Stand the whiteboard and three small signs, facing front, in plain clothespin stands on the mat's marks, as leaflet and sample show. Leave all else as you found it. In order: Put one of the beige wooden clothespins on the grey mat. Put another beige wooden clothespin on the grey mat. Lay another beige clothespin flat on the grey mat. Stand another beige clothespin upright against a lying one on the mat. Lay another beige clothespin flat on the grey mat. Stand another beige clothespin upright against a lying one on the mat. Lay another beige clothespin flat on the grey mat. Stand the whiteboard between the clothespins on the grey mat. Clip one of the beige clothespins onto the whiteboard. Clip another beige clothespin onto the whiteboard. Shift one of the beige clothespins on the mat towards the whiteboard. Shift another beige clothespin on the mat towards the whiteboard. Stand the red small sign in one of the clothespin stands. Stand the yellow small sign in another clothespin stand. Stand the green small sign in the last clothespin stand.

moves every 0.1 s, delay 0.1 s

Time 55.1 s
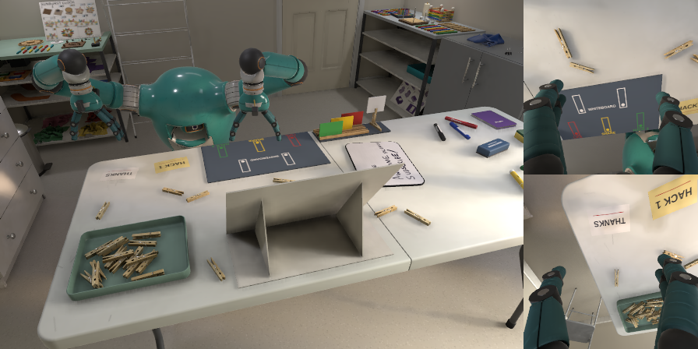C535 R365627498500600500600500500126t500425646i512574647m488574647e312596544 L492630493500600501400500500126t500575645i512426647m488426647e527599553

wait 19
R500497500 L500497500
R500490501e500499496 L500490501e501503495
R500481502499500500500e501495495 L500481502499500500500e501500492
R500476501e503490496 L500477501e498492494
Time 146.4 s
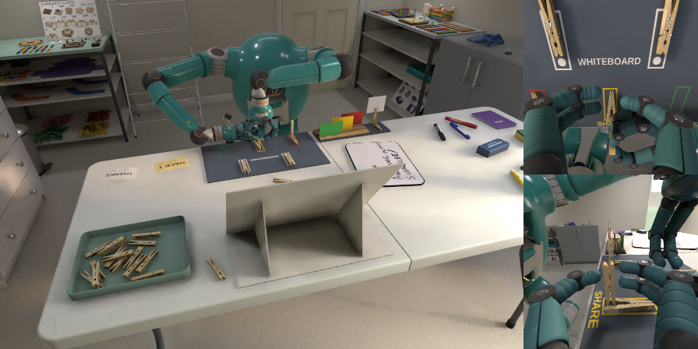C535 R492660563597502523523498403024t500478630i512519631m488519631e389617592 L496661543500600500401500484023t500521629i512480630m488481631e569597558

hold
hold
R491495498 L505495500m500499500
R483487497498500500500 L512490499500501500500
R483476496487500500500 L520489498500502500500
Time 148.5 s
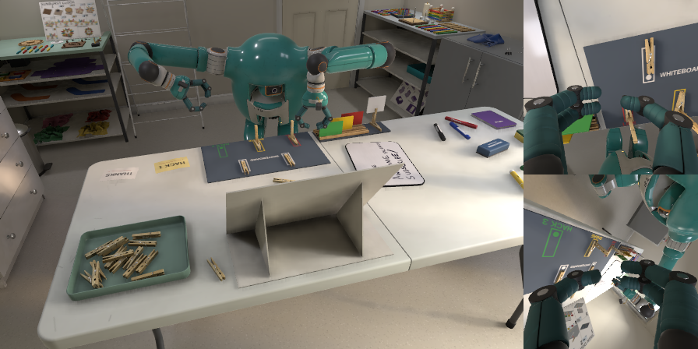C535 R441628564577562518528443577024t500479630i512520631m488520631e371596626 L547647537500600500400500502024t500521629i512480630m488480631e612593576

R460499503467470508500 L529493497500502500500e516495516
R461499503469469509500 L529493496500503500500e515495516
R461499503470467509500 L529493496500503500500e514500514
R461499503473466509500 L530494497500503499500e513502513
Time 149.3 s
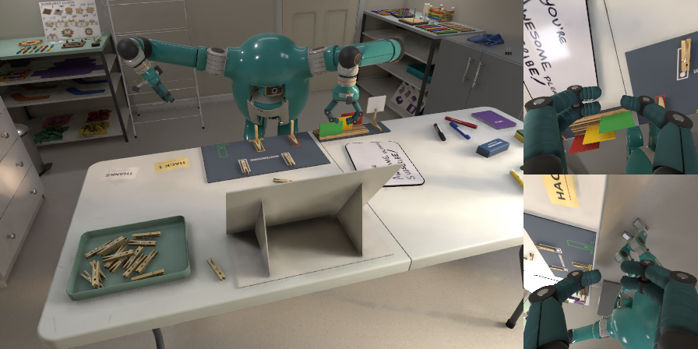C535 R407629567544589511446517583024t500479630i512520631m488520631e370594633 L571641534500600500401500510024t500521629i512480630m488480631e623592588

R463513503482461509500 L529493496500503499500
R465517503485460509500 L529493496500503500500
R467521503486459509500 L529494497500503500500
R468523503488459509500 L529494497500503500500
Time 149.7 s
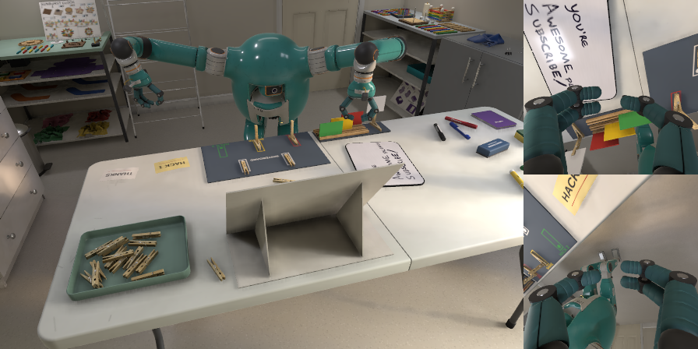C535 R389635568525597507406523526024t500479630i512520631m488520631e369595639 L586638533500600500401500515024t500521629i512480630m488480631e628593594

R468524503490458509500 L529493497500503499500
R470526502492458509500 L530493496500503499500
R473529502493458508500 L529494496500503500500
R480529502495462507500 L526494497500502500500
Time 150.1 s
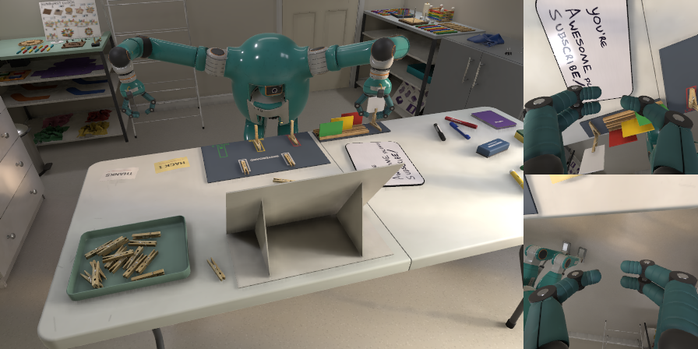C535 R377645569511599503405512470024t500479630i512520631m488520631e368595642 L597635532500600500402500520024t500521629i512480630m488480631e629593597

R488527502497467506500 L522495498500502499500
R494522501498476505500 L516497498
R498515500498485503500 L511498499500501500500
R500507500499492501500
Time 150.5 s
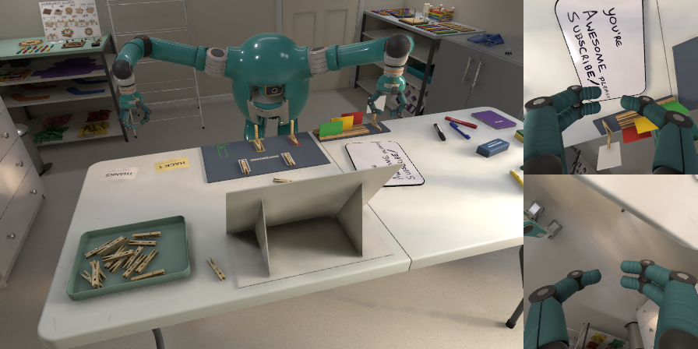C535 R370657570501600501432501427024t500479630i512520631m488520631e368595645 L607633530500600500403500523024t500521629i512480630m488480631e631593599

L502500500
hold
hold
hold
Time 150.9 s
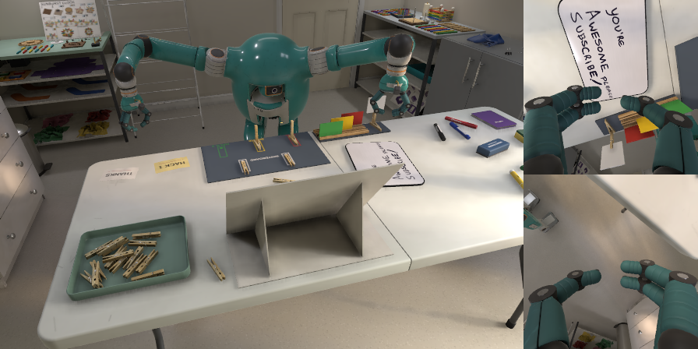C535 R370658570500600500435500424024t500479630i512520631m488520631e368595645 L608633530500600500403500523024t500521629i512480630m488480631e631593599

B500499501
B500497504
B500494507
B501491509
L499499500 B501488511
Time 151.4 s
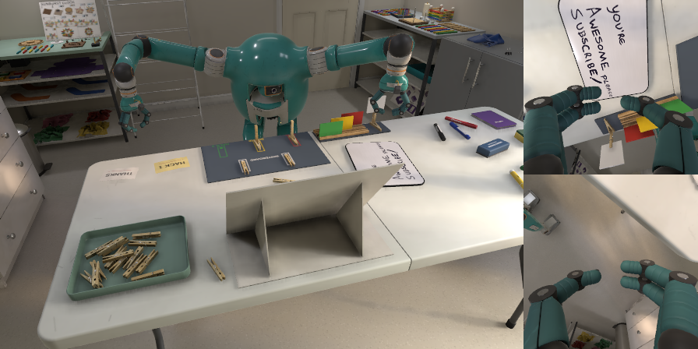C535 R370658568500600500437500423024t500479630i512520631m488520631e366595642 L608633532500600500402500521024t500521629i512480630m488480631e630593601

B501486514
B501484517
B501482520
B501480521
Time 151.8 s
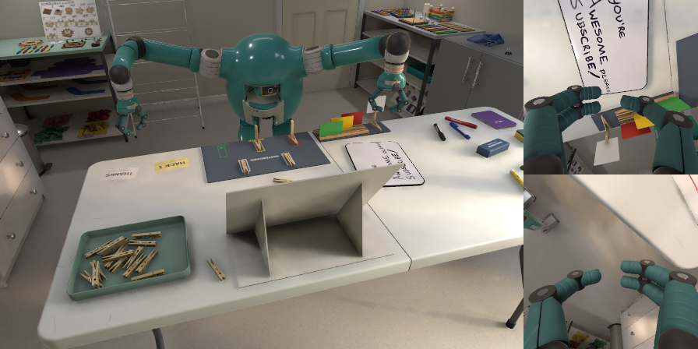C535 R368658562500600500440500420024t500479630i512520631m488520631e362595638 L608633537500600500401500517024t500521629i512480630m488480631e627593606

B501478523
B501476526
B502474529
B502471530
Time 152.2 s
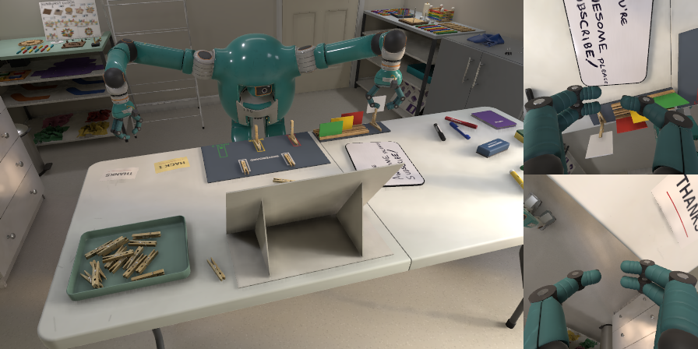C535 R367658551500600500447500415024t500479630i512520631m488520631e354595624 L608633547500600500400500508024t500521629i512480630m488480631e620593618

B502470531
B502469533
B502467536
B502465537
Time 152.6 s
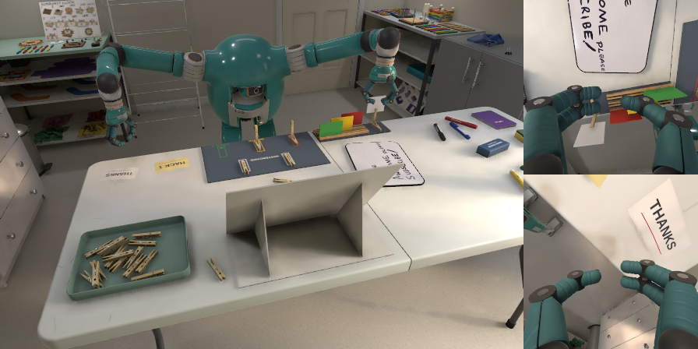C535 R365658540500600500455500411024t500479630i512520631m488520631e347595614 L606633556500600500400500500024t500521629i512480630m488480631e613593626

B503464538
B503463539
R500500499 B503463540
B503462540
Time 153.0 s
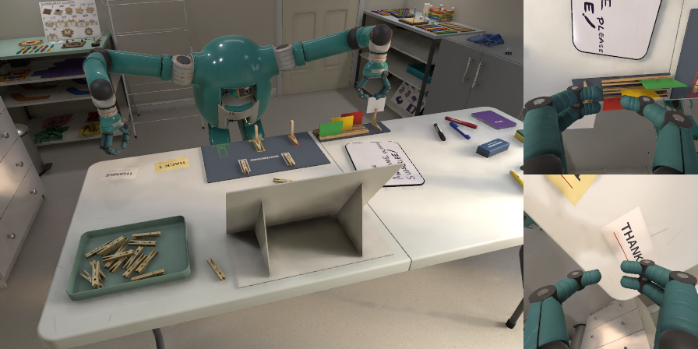C535 R366658524500600500465500406024t500479630i512520631m488520631e339595596 L603633568500600500401500488024t500521629i512480630m488480631e602593639

B503461542
B503460542
B503460543
B503460542
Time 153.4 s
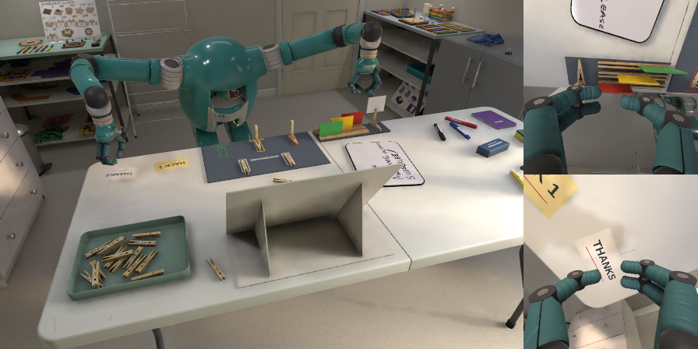C535 R368658507500600500478500403024t500479630i512520631m488520631e333595575 L597633582500600500403500476024t500521629i512480630m488480631e588593651

B503460542
B503460543
B503461542
B503461541
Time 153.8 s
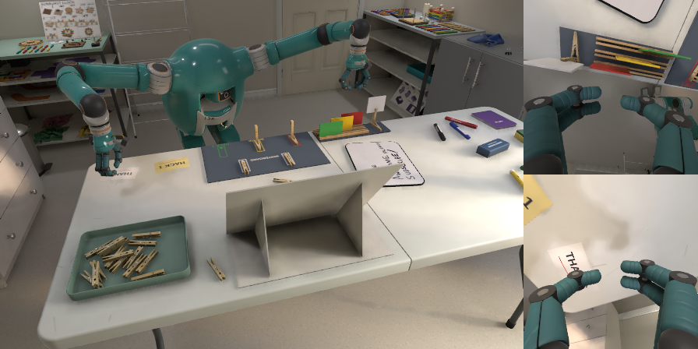C535 R373658490500600500490501400024t500479630i512520631m488520631e329595553 L590632594500600500407500463024t500521629i512480630m488480631e572593662

B503462540
B503462540
B503464539
B503464539
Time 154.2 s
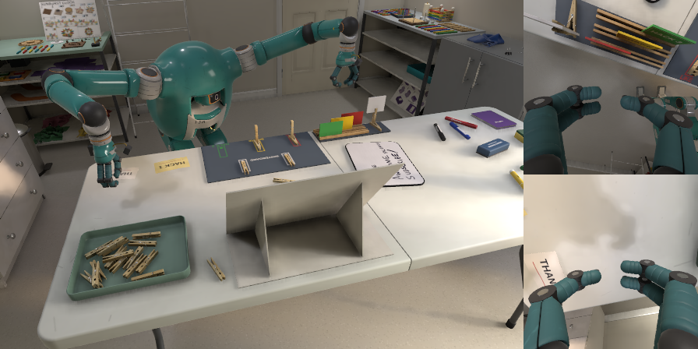C535 R380658474500600500504500400024t500479630i512520631m488520631e328595527 L581632606500600500413500451024t500521629i512480630m488480631e552593672

B502466537
B502467535
B502468533
B502470531
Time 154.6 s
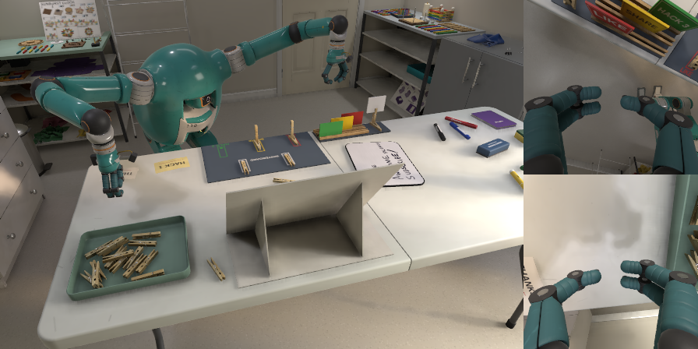C535 R387658461500600500515500401024t500479630i512520631m488520631e329595509 L573632615500600500419500442024t500521629i512480630m488480631e536593677

B502472530
B502474528
B502476526
B501478524
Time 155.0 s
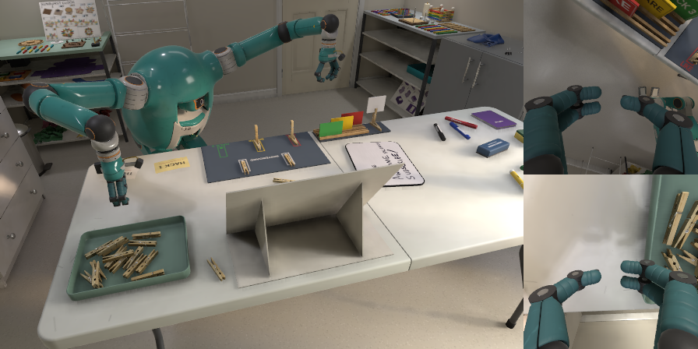C535 R394658452500600500523500403024t500479630i512520631m488520631e332595495 L566632621500600500424500435024t500521629i512480630m488480631e524593680

B501480521
B501482519
B501484516
B501487514
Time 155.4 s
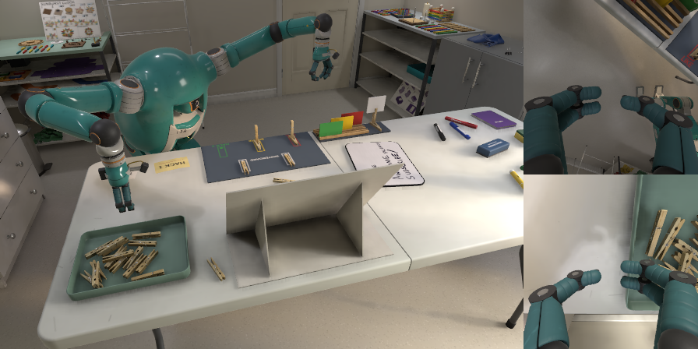C535 R399658446500600501529501404024t500479630i512520631m488520631e335595485 L561632625500600500428500431024t500521629i512480630m488480631e515593681

B500490511
B500492509
B500494506
B500496504
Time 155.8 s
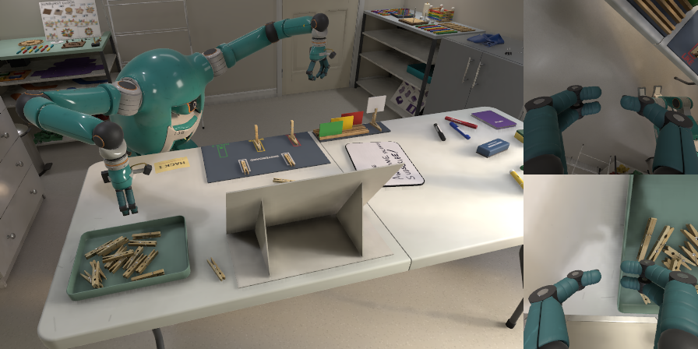C535 R401658443500600500532500405024t500479630i512520631m488520631e336595480 L558632627500600500430500429024t500521629i512480630m488480631e511593681

hold
hold
hold
hold
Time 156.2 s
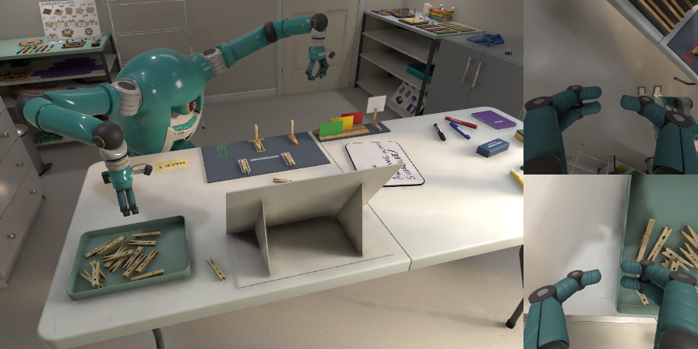C535 R402658443500600500532500405024t500479630i512520631m488520631e336595480 L558633627500600500430500428024t500521629i512480630m488480631e511593681

hold
R502500484
R504500466
R506502451500499500500
R507504443
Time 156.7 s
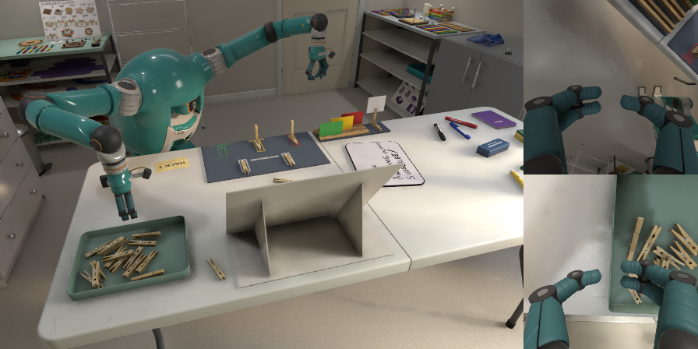C535 R402658436500600501532501405024t500479630i512520631m488520631e340596478 L558632627500600500430500428024t500521629i512480630m488480631e511593681

R506511447
R505518457
R503521473
R501518488
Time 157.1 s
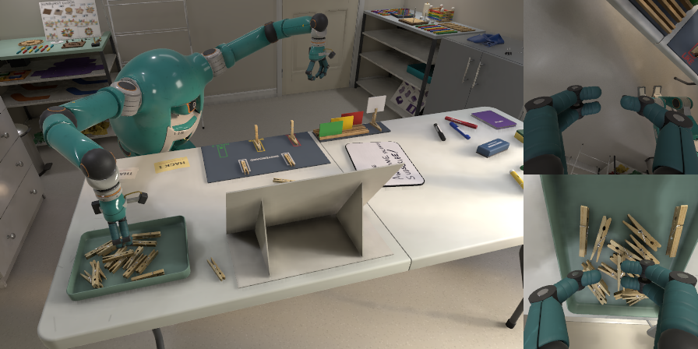C535 R405664413500600501533501406024t500479630i512520631m488520631e359605470 L558633627500600500430500428024t500521629i512480630m488480631e511593681

R500510496
R500504499
hold
hold
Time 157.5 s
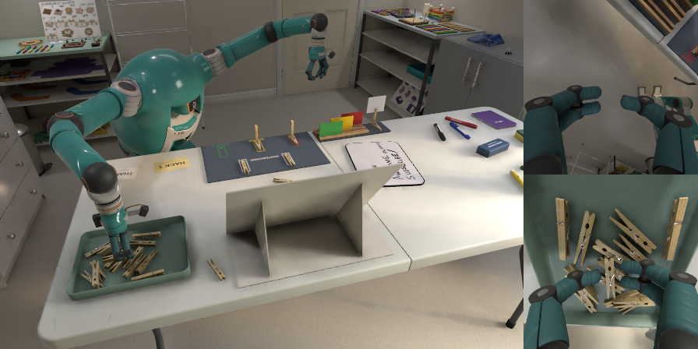C535 R405668411500600500533500406024t500479630i512520631m488520631e359606470 L558633627500600500430500428024t500521629i512480630m488480631e511593681

hold
hold
R501502500
R501504499
R501505499500501500500
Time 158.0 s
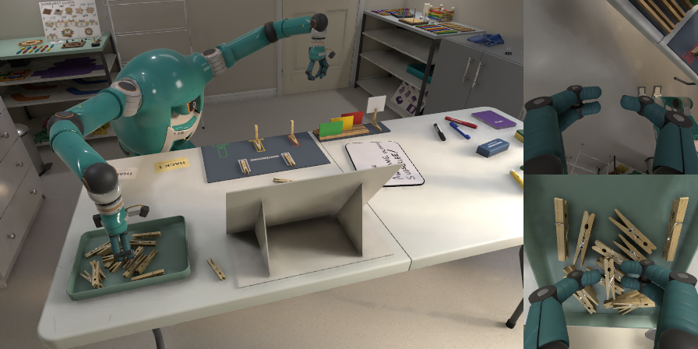C535 R406669411500600500533500406024t500479630i512520631m488520631e360607470 L558633627500600500430500428024t500521629i512480630m488480631e511593681

R500505500
R500505500
R500505500
R500506500
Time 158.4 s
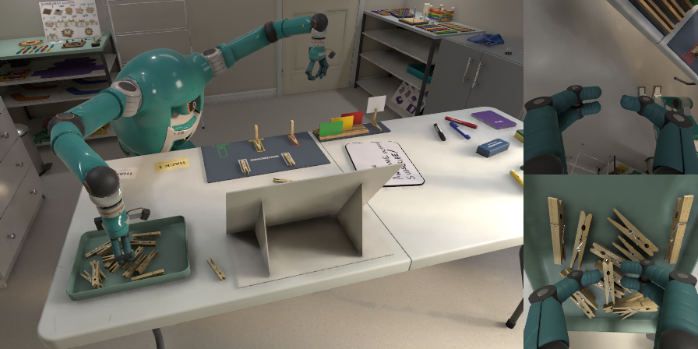C535 R406671411500600500532500405024t500479630i512520631m488520631e360607470 L558633627500600500430500428024t500521629i512480630m488480631e511593681

R500506500
R500505500
R500504500
R500503500
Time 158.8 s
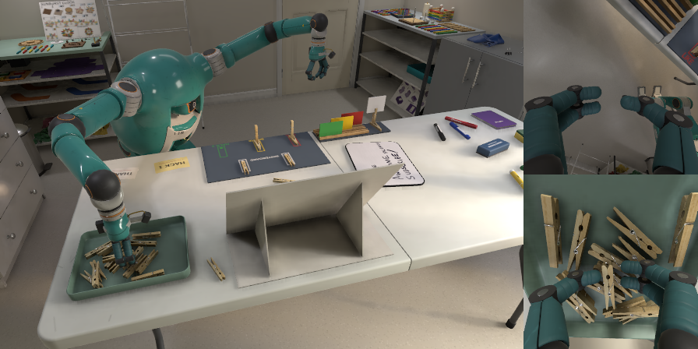C535 R406673411500600500532500405024t500479630i512520631m488520631e360608470 L558633627500600500430500428024t500521629i512480630m488480631e511593681

hold
hold
Rt500507500i500495500m500495500
hold
Ri500495500m500495500
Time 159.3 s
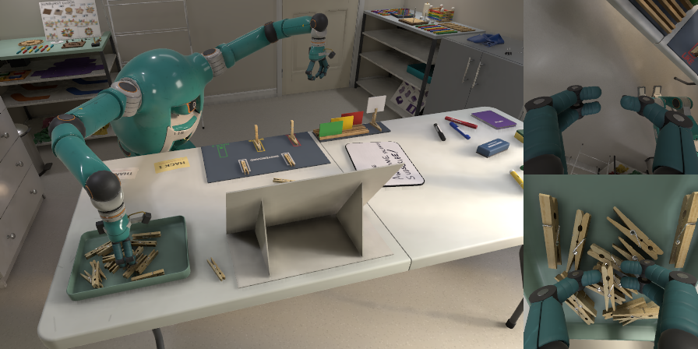C535 R406674411500600500532500405018t500482630i512518631m488518631e360608470 L558633627500600500430500428024t500521629i512480630m488480631e511593681

Rt500503500i500495500m500495500
Ri500495500m500495500
Rt500498500i500499500m500499500
Rt500500498i500499498m500499498
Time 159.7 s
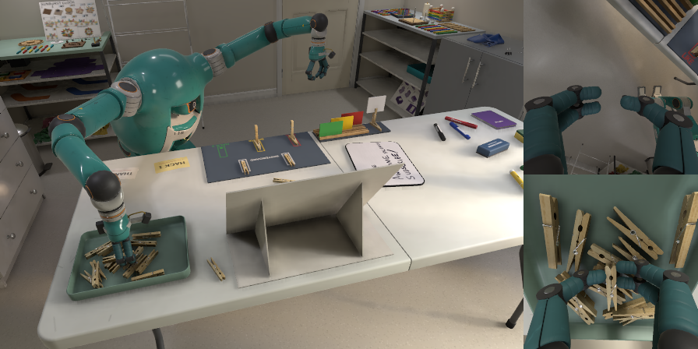C535 R406673411500600500532500405011t500485630i512514631m488513631e360608470 L558633627500600500430500428024t500521629i512480630m488480631e511593681

Rt500503497i500498498m500497498
Rt500505497i500497498m500496498
hold
Rt500505498i500496498
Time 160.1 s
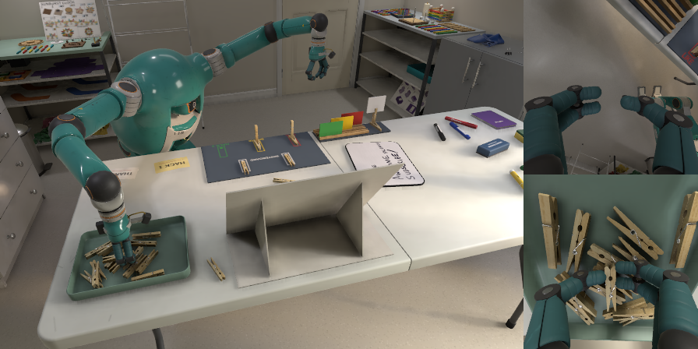C535 R406674411500600500532500405010t500486628i512513630m488513630e360608470 L558633627500600500430500428024t500521629i512480630m488480631e511593681

Rm500496498
hold
hold
hold
R501485503
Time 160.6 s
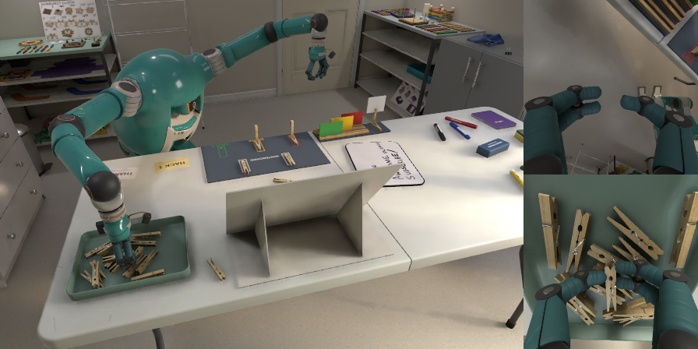C535 R406674411500600500532500405009t500486628i512513630m488513630e360608470 L558633627500600500430500428024t500521629i512480630m488480631e511593681

R504470509500501500500
R511467525499503500500
R517474541500504500500
R521483551500504500500
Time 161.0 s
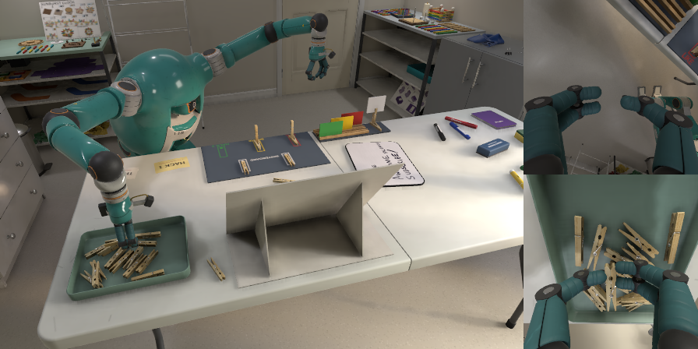C535 R409663418500600499529499404009t500486628i512513630m488513630e356604471 L558633627500600500430500428024t500521629i512480630m488480631e511593681

R524491556500504500500
R524496557501504500500e493491504
R524498557501505500500
R524499556501505500500
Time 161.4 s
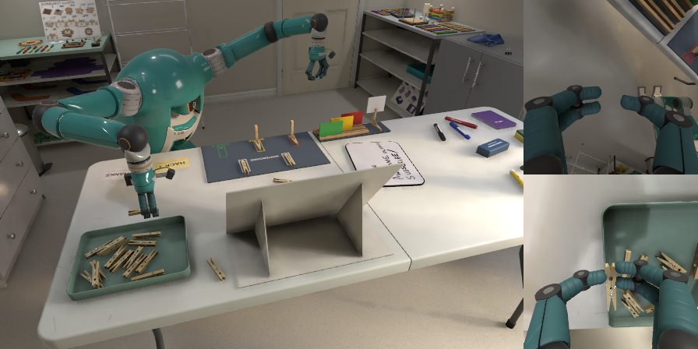C535 R419659442500600499523499403009t500486628i512513630m488513630e350600473 L558633627500600500430500428024t500521629i512480630m488480631e511593681

R524500557501504500500
R524501557501504500500
R524501557501504500500
R524501556501504500500
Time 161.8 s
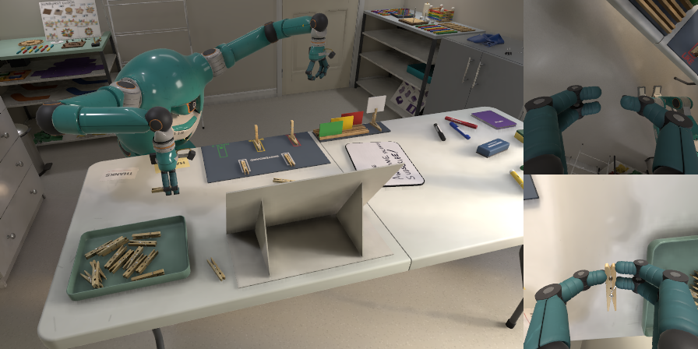C535 R430659470500600499516499401009t500486628i512513630m488513630e356600472 L558633627500600500430500428024t500521629i512480630m488480631e511593681

R524501556501504499500e528501495
R524501556500505499500
R524500556500505500500
R524500556501504500500
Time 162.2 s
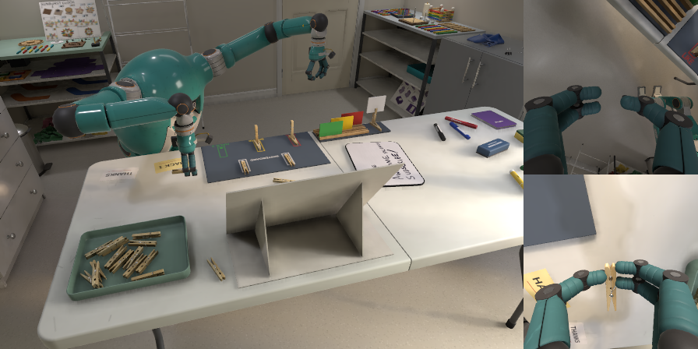C535 R441659495500600499510499400009t500486628i512513630m488513630e370601470 L558632627500600500430500428024t500521629i512480630m488480631e511593681

R523500555501504500500
R521500550501504500500e547500505
R518501543501504500500
R514500532
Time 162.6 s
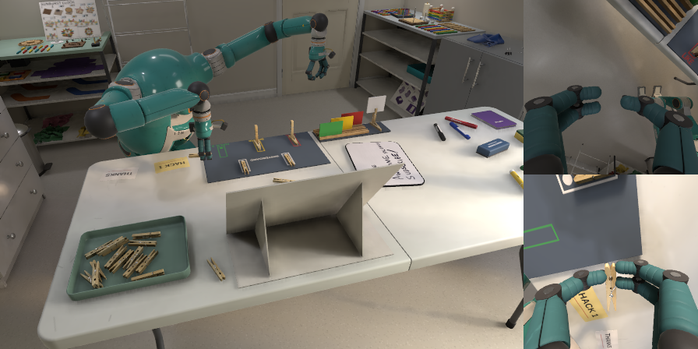C535 R450659517500600499504499400009t500486628i512513630m488513630e391602471 L558632627500600500430500428024t500521629i512480630m488480631e511593681

R509500520500502500500
R504500509
hold
hold
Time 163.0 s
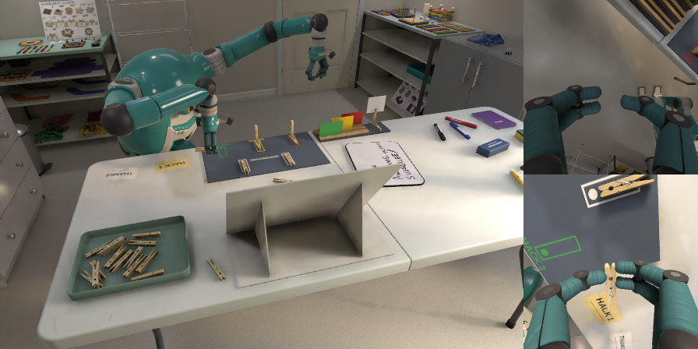C535 R452659523500600499502499400009t500486628i512513630m488513630e397602473 L558633627500600500430500428024t500521629i512480630m488480631e511593681

R500500500
hold
B500500494
B500499484
B499497471
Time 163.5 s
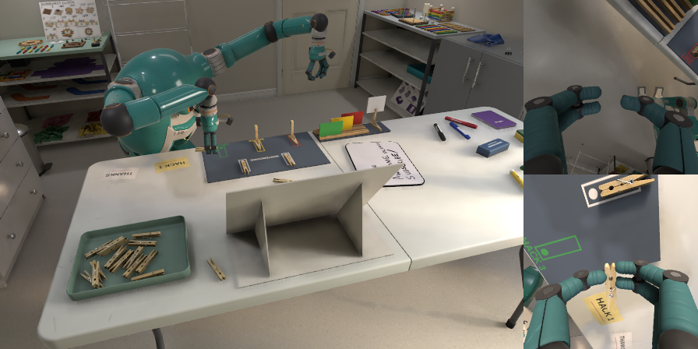C535 R451659522500600499501499400009t500486628i512513630m488513630e393603473 L558633625500600500429500429024t500521629i512480630m488480631e512593679

B499496460
B499495451
B499494442
B498494435
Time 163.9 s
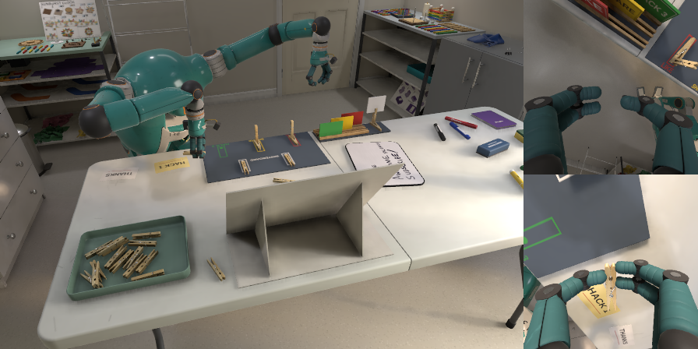C535 R437659513500600499488499401009t500486628i512513630m488513630e372603472 L557633602500600500421500439024t500521629i512480630m488480631e519593659

B498494429
B498493425
B498492422
Rt500504499i500495499m500495498 B498492422
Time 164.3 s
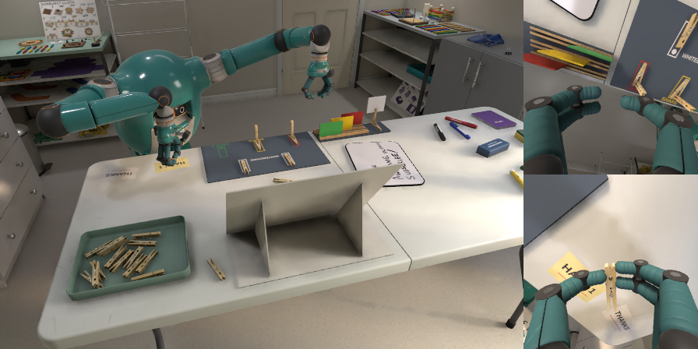C535 R412659503499600499467499406009t500486628i512513630m488513630e338603477 L548633563500600500410500457024t500521629i512480630m488480631e523593626

B498493424
B498494427
B498494432
B498494439
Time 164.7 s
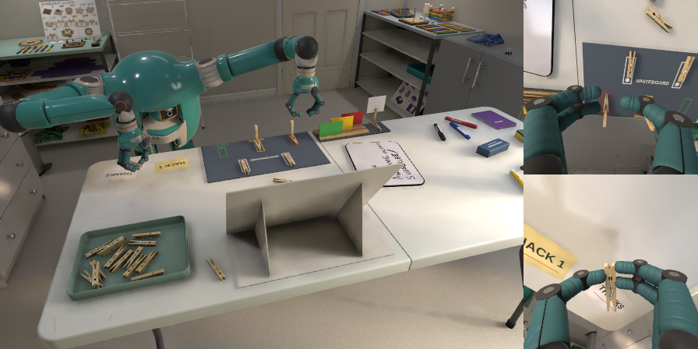C535 R384659498499600500446499416009t500486629i512512631m488512630e307603489 L530633526500600500402500479024t500521629i512480630m488480631e521593594

B498495446
B499496456
B499497466
B500498478
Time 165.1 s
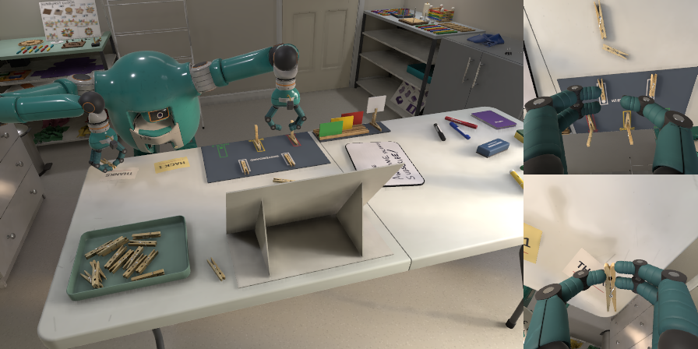C535 R366659499499600500435499424009t500486629i512512631m488512630e292603499 L515632506500600500400500493024t500521629i512480630m488480631e516593578

B500499489
B500499493
B501499488
B501498476
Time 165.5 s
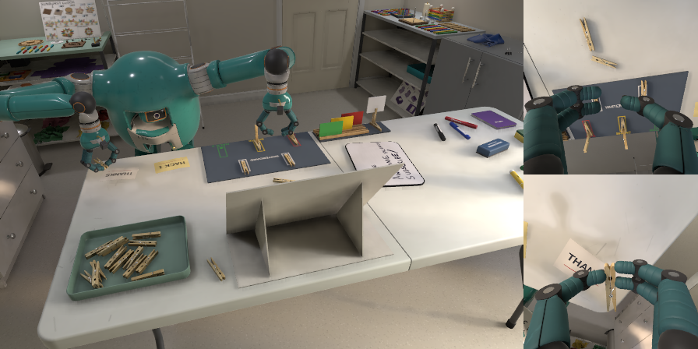C535 R360659499499600500431499428009t500486629i512512631m488512630e285603504 L509633499500600500400500498024t500521629i512480630m488480631e513593570

B502497464
B502496454
B503495445
B503495437
